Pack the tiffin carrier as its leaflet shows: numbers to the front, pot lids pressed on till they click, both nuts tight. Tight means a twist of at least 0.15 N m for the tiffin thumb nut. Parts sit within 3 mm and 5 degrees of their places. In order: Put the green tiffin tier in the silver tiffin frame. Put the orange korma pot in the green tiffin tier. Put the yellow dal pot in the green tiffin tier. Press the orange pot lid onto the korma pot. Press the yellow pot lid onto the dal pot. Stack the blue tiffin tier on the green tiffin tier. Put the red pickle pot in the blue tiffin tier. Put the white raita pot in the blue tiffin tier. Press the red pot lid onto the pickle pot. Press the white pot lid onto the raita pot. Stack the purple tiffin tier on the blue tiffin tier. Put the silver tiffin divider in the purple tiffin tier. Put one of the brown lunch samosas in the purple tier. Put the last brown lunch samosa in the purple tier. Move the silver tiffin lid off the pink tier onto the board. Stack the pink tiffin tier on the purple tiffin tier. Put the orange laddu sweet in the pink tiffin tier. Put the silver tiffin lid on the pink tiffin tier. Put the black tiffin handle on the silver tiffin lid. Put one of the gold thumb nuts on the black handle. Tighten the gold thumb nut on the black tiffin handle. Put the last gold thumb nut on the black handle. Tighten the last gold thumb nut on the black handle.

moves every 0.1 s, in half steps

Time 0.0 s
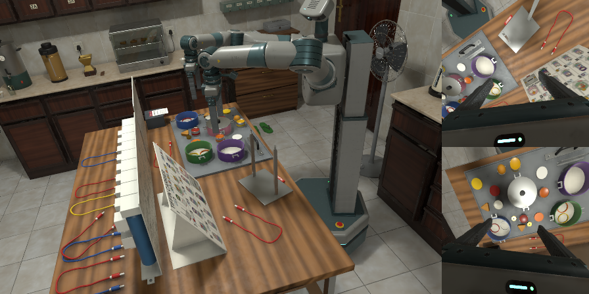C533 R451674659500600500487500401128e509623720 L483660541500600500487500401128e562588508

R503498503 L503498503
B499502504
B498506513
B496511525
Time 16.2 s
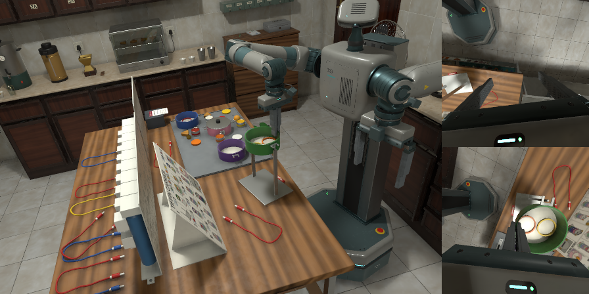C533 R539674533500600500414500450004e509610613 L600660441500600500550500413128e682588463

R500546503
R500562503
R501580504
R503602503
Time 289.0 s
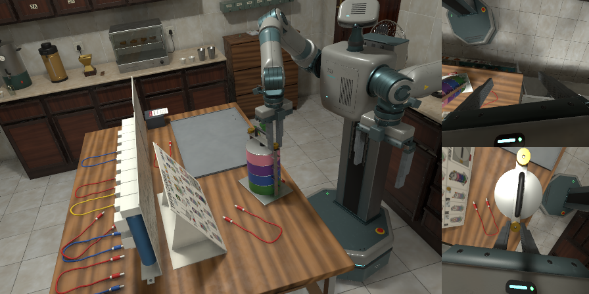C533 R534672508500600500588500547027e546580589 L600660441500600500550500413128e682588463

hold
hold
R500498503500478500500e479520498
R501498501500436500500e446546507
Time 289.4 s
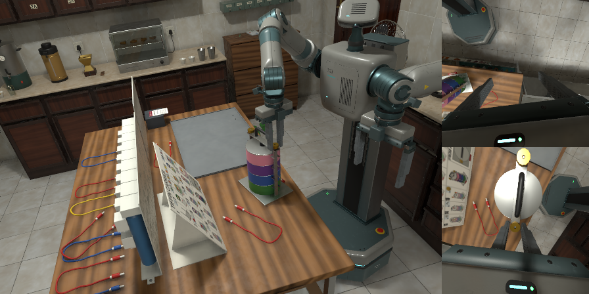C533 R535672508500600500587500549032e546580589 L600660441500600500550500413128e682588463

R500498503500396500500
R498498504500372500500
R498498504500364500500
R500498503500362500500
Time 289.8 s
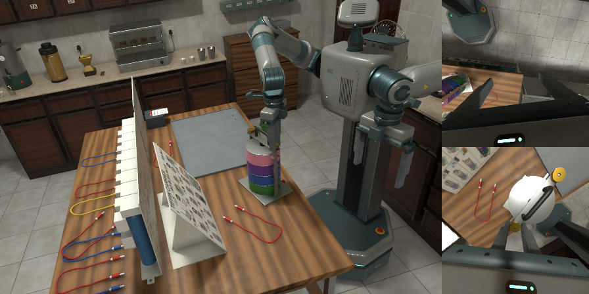C533 R534672508500600500551500586032e536587592 L600660441500600500550500413128e682588463

R503498503500360500500
R501498501499360499500
R500498503499358499500
R500498503499358499500
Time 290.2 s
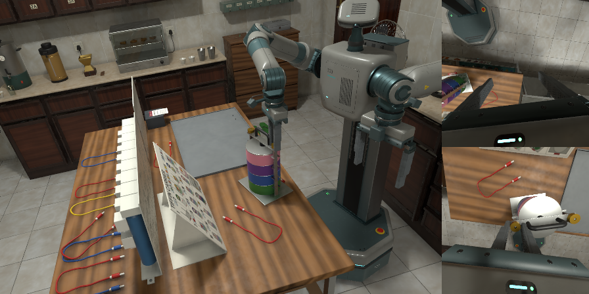C533 R535672508500600501466500594032e531594592 L600660441500600500550500413128e682588463

R500498503499360501500
R501498504499360501500
R503498503500360500500
R501498504500358500500
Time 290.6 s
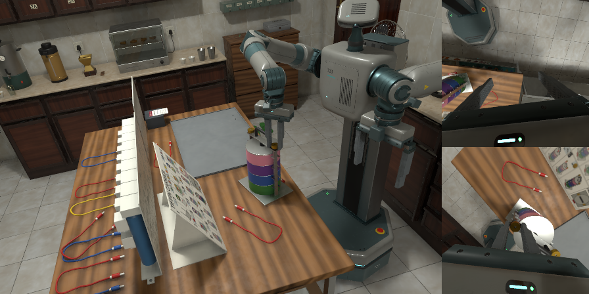C533 R534672508500600500414500552032e527599593 L600660441500600500550500413128e682588463

R500498503500358500500e486532494
R500500503499360499500
R501498504500360500500
R501500504500360500500
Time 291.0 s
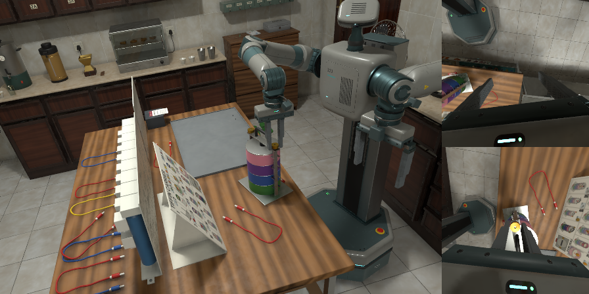C533 R534672508500600500403500476032e524604593 L600660441500600500550500413128e682587463

R501498504500358500500e496522493
R501498504500358500500
R500498503500358500500
R503498503500360500500e497522491
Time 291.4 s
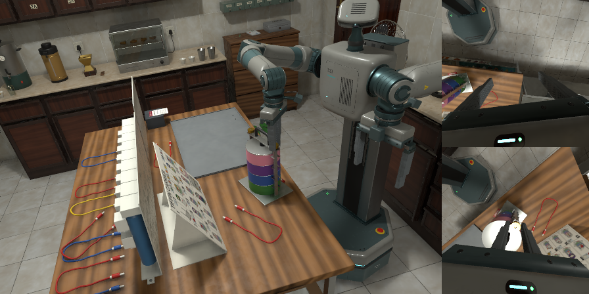C533 R534672508500600500457500410032e523607593 L600660441500600500550500413128e682588463

R501498504500360500500
R501498501500360500500
R501498504500358500500
R500498503500358500500
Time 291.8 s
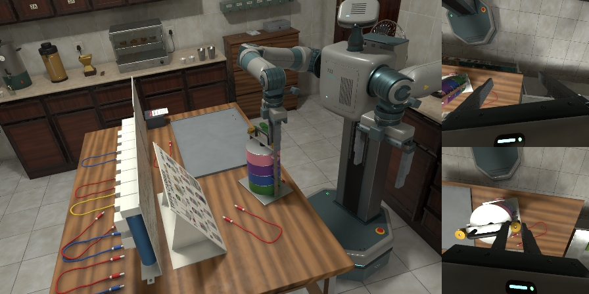C533 R534672508500600500523500403032e522611592 L600660441500600500550500413128e682588463

R501498504500358500500
R500498503500360500500
R503498503500382500500
R503498503500424500500
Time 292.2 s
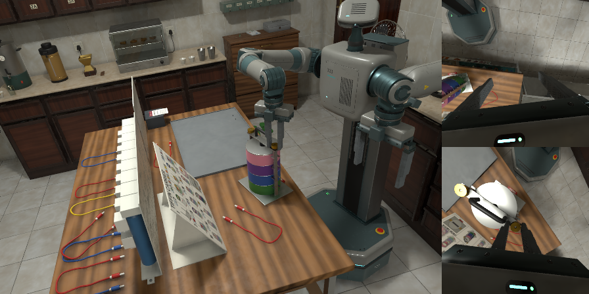C533 R534672508500600500585500447032e521615592 L600660441500600500550500413128e682588463

R503498503
hold
hold
hold
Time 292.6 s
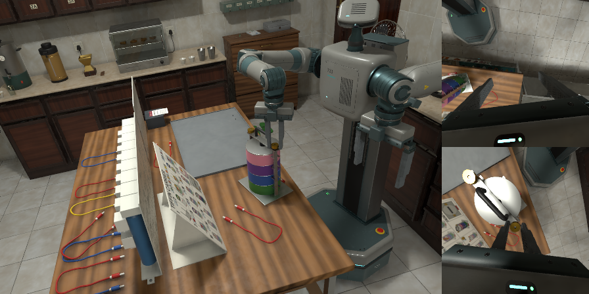C533 R535672508500600500595500469032e521615591 L600660441500600500550500413128e682588463

R500498503500500500468
hold
hold
hold
R501498504500508500500
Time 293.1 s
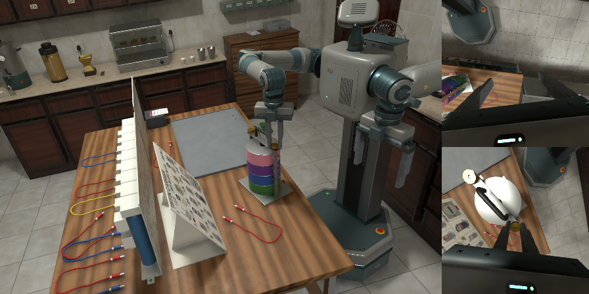C533 R535672508500600500595500469027e521615591 L600660441500600500550500413128e682588463

R501498504500544500500e504490499
R501498504500584500500
R501498504500618500500
R501498504500632500500
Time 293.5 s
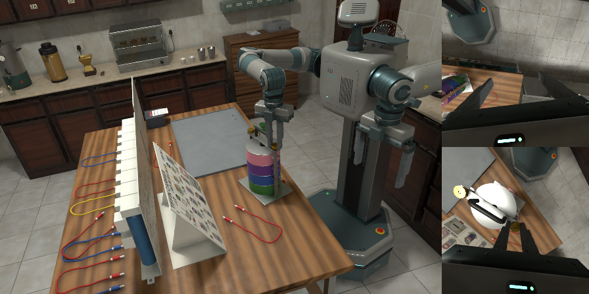C533 R535672508500600500578500437027e521613592 L600660441500600500550500413128e682588463

R501498504500638500500
R501498504500640500500
R501498504500640500500e512478495
R501498504500642500500
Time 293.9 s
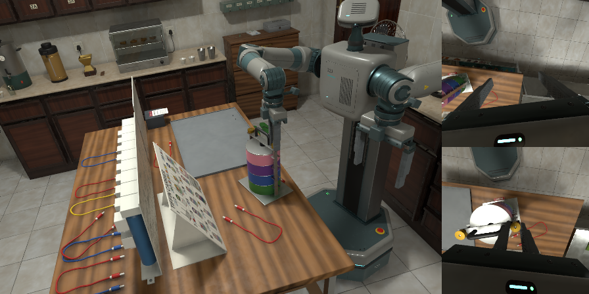C533 R535672508500600500512500401027e522610592 L600660441500600500550500413128e682588463

R501498504500642500500
R501498504500642500500
R501498504500640500500
R501498504500640500500
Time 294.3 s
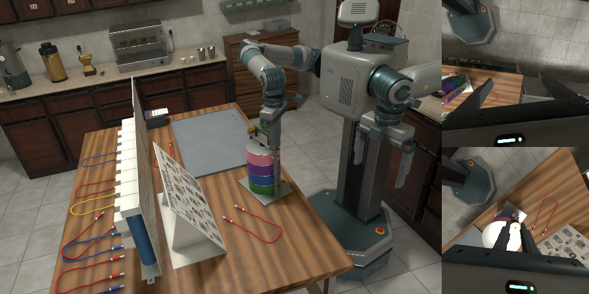C533 R535672508500600500439500421027e523606593 L600660441500600500550500413128e682588463

R501498504500640500500e519472494
R501498504500642500500
R501498504501642499500
R501498504501642499500
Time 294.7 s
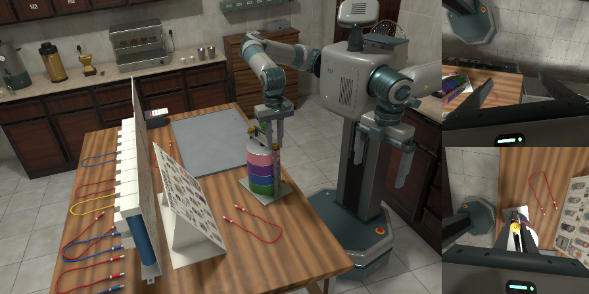C533 R534672508500600500403500477027e526601593 L600660441500600500550500413128e682588463

R501498504501640499500
R501498504500640500500
R501498504500640500500e526470490
R501498504500642500500
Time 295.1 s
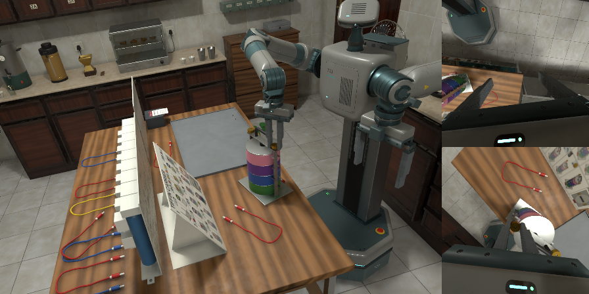C533 R534672508500600500420500560027e529596593 L600660441500600500550500413128e682588463

R501498504500642500500
R501498504500642500500
R501498504500640500500
R501498504500640500500
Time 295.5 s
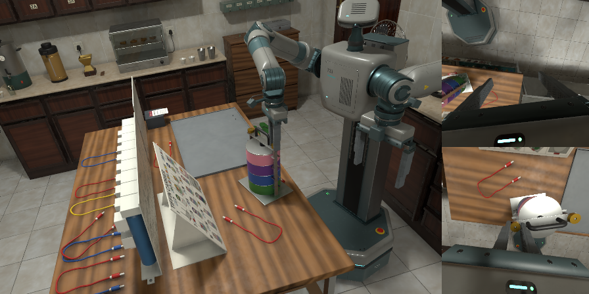C533 R534672508500600500477500597027e533591592 L600660441500600500550500413128e682588463

R501498504500640500500e540468484
R501498504500642500500
R501498504500642500500
R501496504501634501500
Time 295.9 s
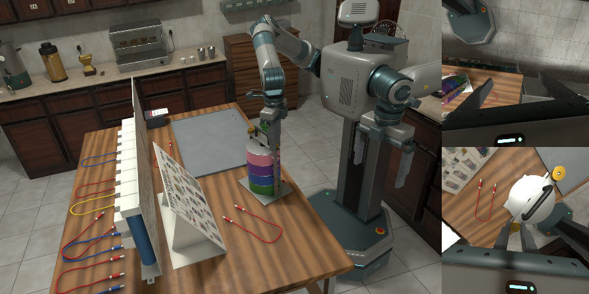C533 R534673508500600500560500580027e539585591 L600660441500600500550500413128e682588463

R501496504501598501500
hold
hold
hold
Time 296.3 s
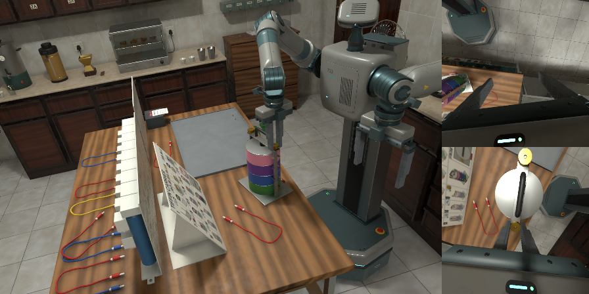C533 R534673508500600500587500548027e543582590 L600660441500600500550500413128e682588463

R501496504500502500500
hold
R501496504500500500510
R501496504500500500505
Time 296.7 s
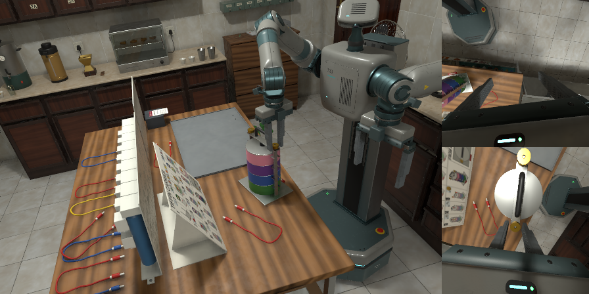C533 R535672508500600500588500548037e543582590 L600660441500600500550500413128e682588463

hold
hold
R500500503500476500500
R500500503500434500500e463536501
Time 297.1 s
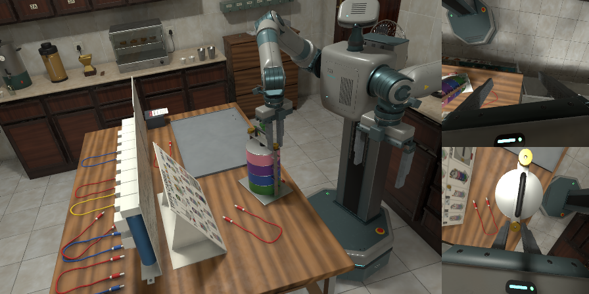C533 R535672508500600500585500553032e543582590 L600660441500600500550500413128e682588463

R500498503500396500500
R500498503500372500500
R500498503500364500500
R501498504500360500500
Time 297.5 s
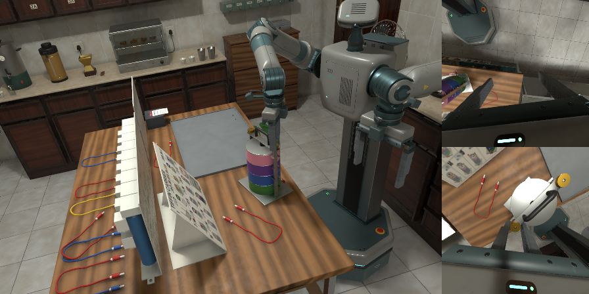C533 R534672508500600500532500595032e536588592 L600660441500600500550500413128e682588463

R503498503500358500500
R500498503499358499500
R500498503499358499500
R500500503500358500500
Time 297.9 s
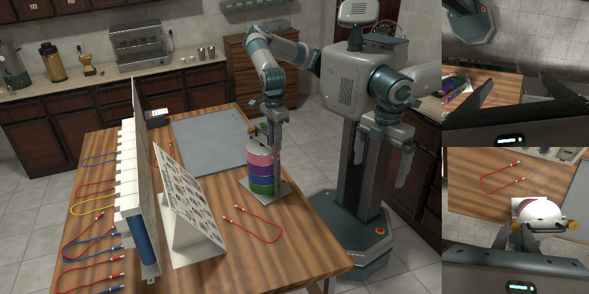C533 R535672508500600500464500593032e530594593 L600660441500600500550500413128e682588463

R501498504500358500500
R503498503500358500500
R503498503500358500500
R503498503499358499500e485532495
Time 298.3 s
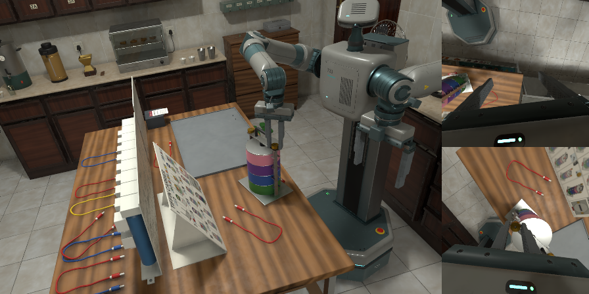C533 R535672508500600500409500541032e527600593 L600660441500600500550500413128e682588463

R501500504499358499500
R500498503499358499500
R501498504500358500500
R500498503500358500500
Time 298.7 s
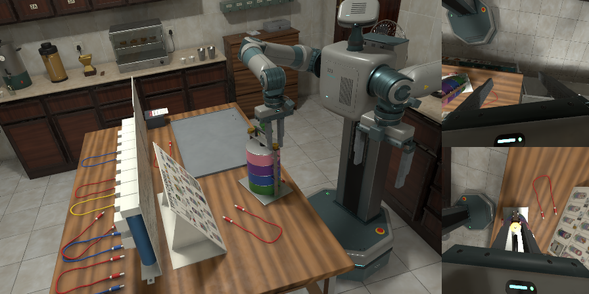C533 R535672508500600500411500455032e524605593 L600660441500600500550500413128e682587463

R500498503500360500500e497520494
R500498503500362500500
R501498504500362500500
R501498504500360500500
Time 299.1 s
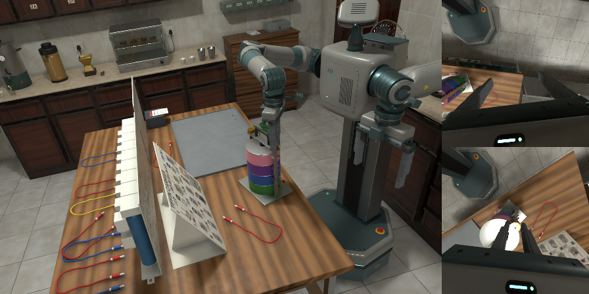C533 R534672508500600500458500409032e523608592 L600660441500600500550500413128e682588463

R501500504500360500500
R500498503500358500500e497522491
R501498504500358500500
R503498503500358500500
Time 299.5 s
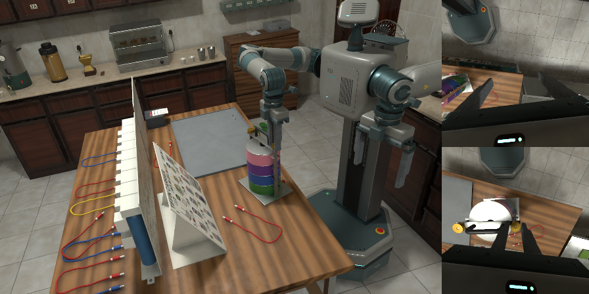C533 R534672508500600500544500410032e522611592 L600660441500600500550500413128e682588463

R503498503500358500500
R500498503500358500500
R500498503500378500500
R501498504500418500500
